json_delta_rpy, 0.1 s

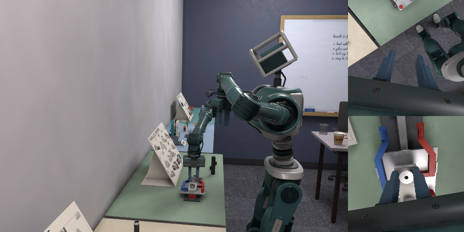R 427 110 76, 0 -1 -100, -99 -13 0, 24. L 293 202 388, 0 0 -100, -70 -71 0, 36. Base. Camera 314 1651 703, 14 -97 -19, -99 -14 1

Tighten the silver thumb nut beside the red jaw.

{"right": {"rotation": {"roll": 0.1, "pitch": -0.2, "yaw": -0.3}, "grip": 0.31}}
